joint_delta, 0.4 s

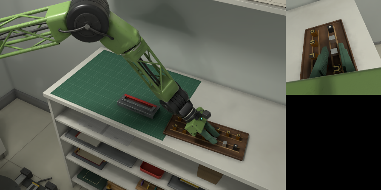R joints 10 71 76 -124 28 -34, 1155 -294 24, 63 -51 -59, -63 -77 0, 30. Torso joints 814. Base. Camera 664 -960 924, 20 73 -65, 97 -25 1

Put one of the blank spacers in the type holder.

R500500500500500500470 B500500500
